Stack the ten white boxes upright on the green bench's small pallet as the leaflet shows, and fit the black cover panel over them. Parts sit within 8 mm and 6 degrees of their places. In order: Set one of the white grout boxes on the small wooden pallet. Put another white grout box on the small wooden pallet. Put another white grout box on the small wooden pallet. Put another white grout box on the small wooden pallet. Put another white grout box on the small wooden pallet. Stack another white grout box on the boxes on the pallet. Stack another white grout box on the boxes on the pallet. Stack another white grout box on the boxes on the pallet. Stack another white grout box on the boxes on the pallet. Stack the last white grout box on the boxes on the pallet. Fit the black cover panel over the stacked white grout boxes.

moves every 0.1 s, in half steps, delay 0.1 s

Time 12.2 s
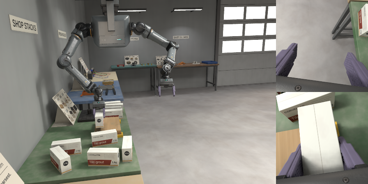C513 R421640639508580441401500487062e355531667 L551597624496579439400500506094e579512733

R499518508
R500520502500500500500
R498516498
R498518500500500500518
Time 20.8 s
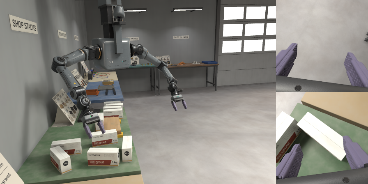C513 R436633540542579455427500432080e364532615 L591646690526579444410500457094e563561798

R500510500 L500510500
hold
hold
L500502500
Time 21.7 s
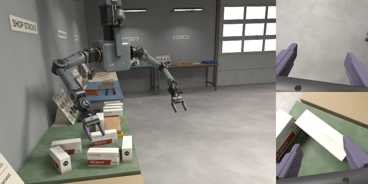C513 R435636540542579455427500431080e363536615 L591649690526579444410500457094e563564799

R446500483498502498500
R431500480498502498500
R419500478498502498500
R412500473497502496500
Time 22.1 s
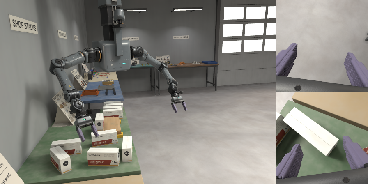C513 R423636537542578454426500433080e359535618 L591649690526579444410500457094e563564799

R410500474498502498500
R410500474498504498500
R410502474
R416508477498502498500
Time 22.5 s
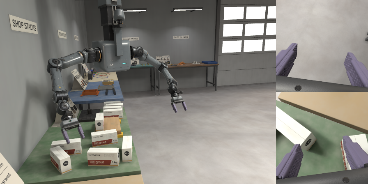C513 R403636531542577452425500434080e353535621 L591649690526579444410500457094e563564799

R427516479498502498500
R444524484500502498500
R461530489500502498500
R476530492
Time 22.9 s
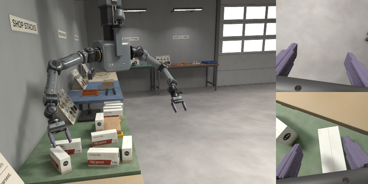C513 R386640526543576450424500435080e354540621 L591649690526579444410500457094e563564799

R489524498
R498514498
hold
R500500500
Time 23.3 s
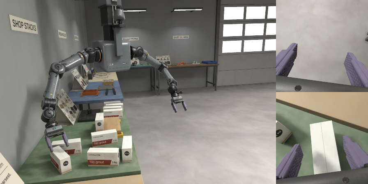C513 R384644525543575450424500435080e356543621 L591649690526579445410500457094e563564799

hold
hold
R500514500498502500500
R500530498
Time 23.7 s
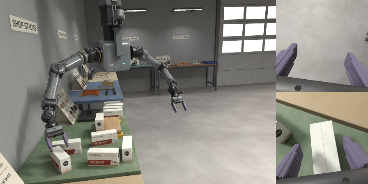C513 R384644525542575450424500436080e356543621 L591649690526579444410500457094e563564799

R500548500
R502556500
R502548500500502500500
R500536500500502500469
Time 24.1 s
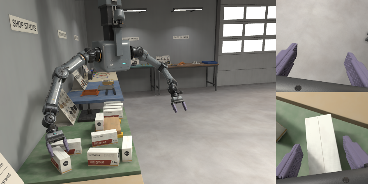C513 R384654525542575449423500436080e362552621 L591649690526579444410500457094e563564799

R498522498
R498514500
R500506500
hold
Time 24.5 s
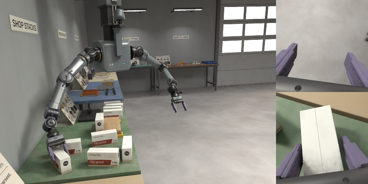C513 R384659525542575449423500437068e368559622 L591649690526579444410500457094e563564799

hold
hold
hold
R500486500
R502468500
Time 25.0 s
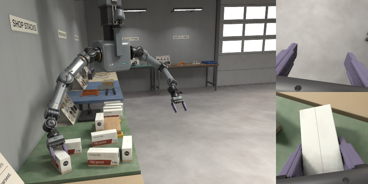C513 R384659525542575449423500437062e368559622 L591649690526579444410500457094e563564799

R507442495500498500500
R513416494498496500500
R530406497498492500500
R547406502500490498500e463424499
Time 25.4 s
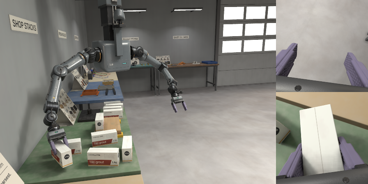C513 R387645526542576450424499435062e357543620 L591649690526579444410500457094e563564799

R565412502500488498500
R575418500500486498500
R582426501500482498500
R584432503498482498500
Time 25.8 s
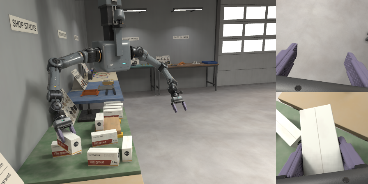C513 R401630527547576455430500428062e354534620 L591649690526579445410500457094e563564799

R588434504498482498500
R590438504500482498500
R586440503500482498500
R578444504500484500500
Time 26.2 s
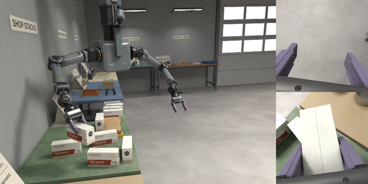C513 R422617529554575462442500418062e357529617 L591649690526579445410500457094e563564799

R566454504500488500500
R551464501500490498500
R535472502500492500500
R522478500498496500500
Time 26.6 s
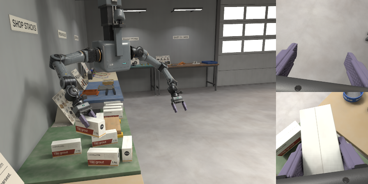C513 R433610530557575467449500414062e360527615 L591649690526579445410500457094e563564799

R510486498
hold
hold
R500494498500498500500
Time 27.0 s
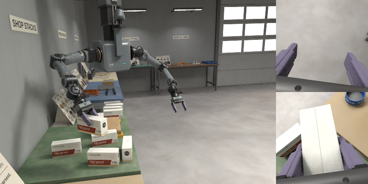C513 R435609530557575466450500414062e361526615 L591649690526579445410500457094e563564799

hold
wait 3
R499492496
R499492494
hold
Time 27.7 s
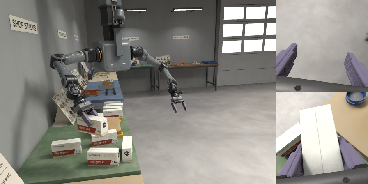C513 R436609530557575467450500413062e362526615 L591649690526579445410500457094e563564799

hold
hold
B500501499
B500506495
B500512491
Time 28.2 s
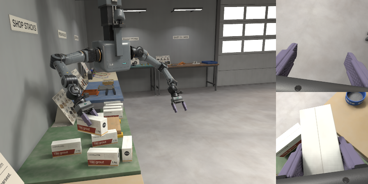C513 R435608530557575467450500413062e362526615 L591649690526579444409500458094e563564799

B501519486
B502525482
B502531477
B502536472
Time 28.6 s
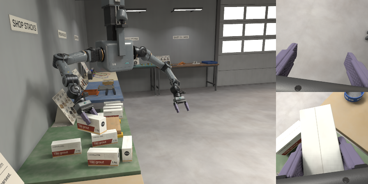C513 R433608536555575464446500416062e364526622 L597649688524579443408500462094e572564798

B502541468
B503546465
B504551462
B504555459
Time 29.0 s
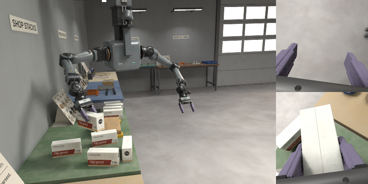C513 R429609548551575459438500422062e368526640 L607649682518579441404500472094e593564795

B504559455
B505562452
B505565451
B505567449
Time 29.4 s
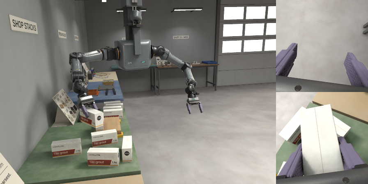C513 R426609568544575451426500433062e382526672 L623649672508579439401500487094e630565784

B506569448
B506570447
B506570446
B506571446
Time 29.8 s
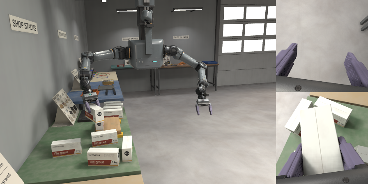C513 R426609589535575444416500446062e400526698 L638649659498579439400500504094e663564768

B506571447
B506570447
B506568448
B505565450
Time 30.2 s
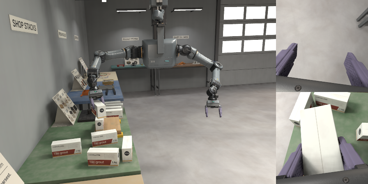C513 R429609607527575440409500459062e416526716 L649649645489579440402500519094e686564752

R496492499 B505562452
B504560455
B504557458
B504552460
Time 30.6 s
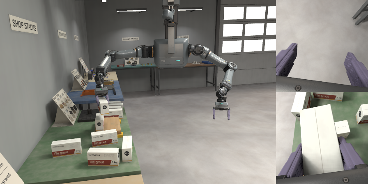C513 R434608625518575437404500473062e438526735 L657649630480579442406500533094e710565730

B503547463
B502543467
B502538472
B502532476
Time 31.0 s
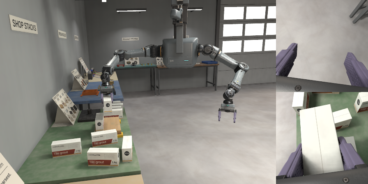C513 R439609638510575435401500484062e456526747 L662649618474579445410500543094e727564711

B502526480
B501520484
B498513489
B497507494
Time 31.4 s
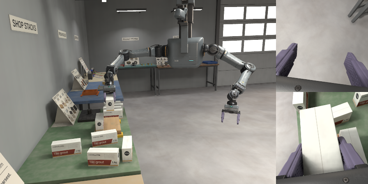C513 R443609644507575434401500490062e469526754 L664649611470579446412500548094e736564698

hold
hold
hold
hold
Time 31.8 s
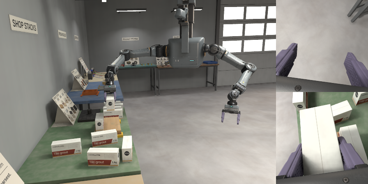C513 R443608645506575434401500490062e469526755 L664649612470579446413500549094e736564698

hold
hold
hold
R498508498
R497526494
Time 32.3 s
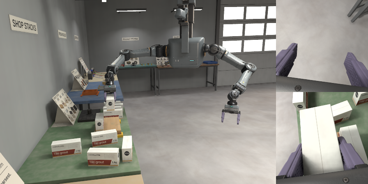C513 R443609645506575435401500490062e469526755 L664649612470579446413500549094e736564698

R498546490500498500500
R496560487500496500500
R496572487
R496574489
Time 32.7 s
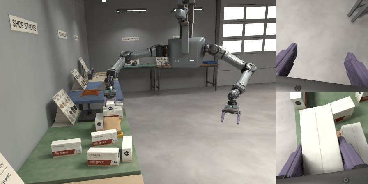C513 R443619643508575434401500488062e471532749 L664649612470579446413500549094e736564698

R497566492500498500500
R495552495
R493534497
R496518499
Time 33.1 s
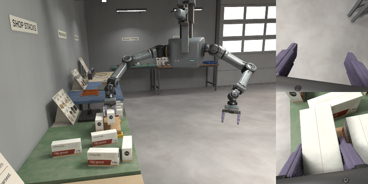C513 R443635641509575434401500487062e476542740 L664649612470579446413500549094e736564698

R496504501
hold
hold
R498494498
hold
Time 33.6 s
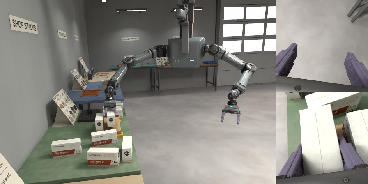C513 R443639641509575434401500487062e477544739 L664649612470579446413500549094e736564698

R498498498
R496506499
R494514499500500502500
R494520501
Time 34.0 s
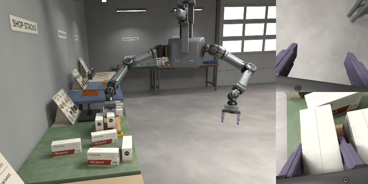C513 R442641641509575434401500487062e477545738 L664649612470579446413500549094e736564698

R494518501
R492514499
R491512498500500500514
R493506497500500500503
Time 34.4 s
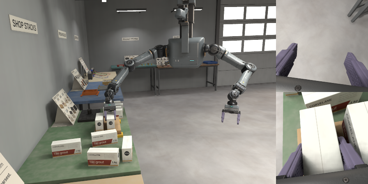C513 R442646641508575435401500487062e480550735 L664649612470579446413500549094e736564698

hold
hold
hold
hold
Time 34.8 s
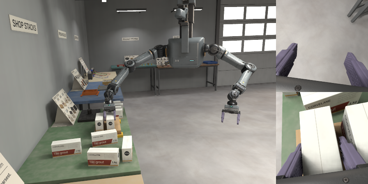C513 R441646640508575434401500487066e481551733 L664649612470579446413500549094e736564698

hold
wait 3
R502502502
hold
hold
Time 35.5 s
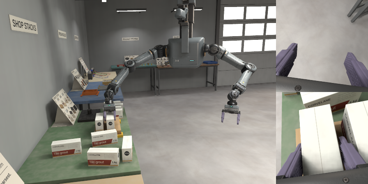C513 R441646641508575435401499487065e481551734 L664649612470579446413500549094e736564698

hold
R500488502515502503500
R499474506528504509500
R498462509524510518500
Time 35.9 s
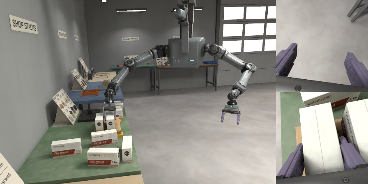C513 R441645641506580440401498488066e481549733 L664649612470579446413500549094e736564698

R497464517517516525500
R498476525513516528500
R500486520512516530500
R501496514512516532500
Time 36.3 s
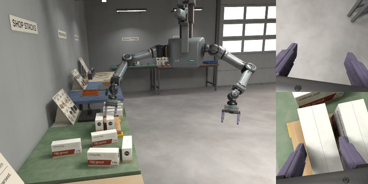C513 R441638645484586451402480498065e476537737 L664649612470579446413500549094e736564698

R500504510510514533500
R499510508508514533500e510500476
R499510506506514533500
R496508501504514534500
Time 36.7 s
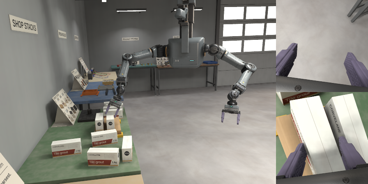C513 R441639647457581460410456506065e476535735 L664649612470579446413500549094e736564698

R492508501503512530500
R482504499502508520500
R473502499
R473498497
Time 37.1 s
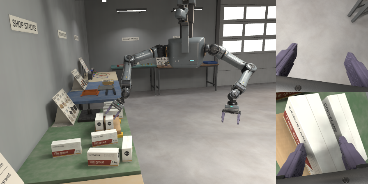C513 R439641647441573466420440511066e479538729 L664649612470579446413500549094e736564698

R479498498
R487498498
hold
R496498501500500500500
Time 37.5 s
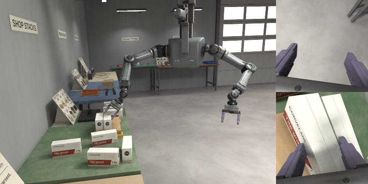C513 R436641647441573466420441511066e480539729 L664649612470579446413500549094e736564698

hold
hold
R506492497
R514484497
R514476499
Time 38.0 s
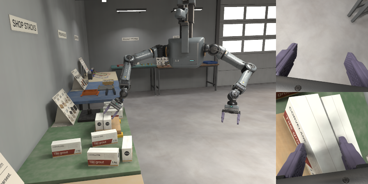C513 R436639647441573466420441511065e480539729 L664649612470579446413500549094e736564698

R512472508500502498500
R523476528497508496500
R540482552497514494515
R552494574496518491500
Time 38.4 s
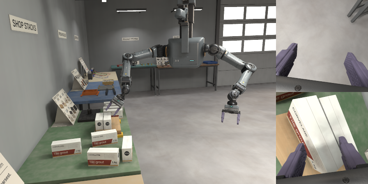C513 R441634651441573467420442515065e477535733 L664649612470579446413500549094e736564698

R556500585494522489500
R553506592492526489500
R550508593492526489500e486496547
R546508595492526489500
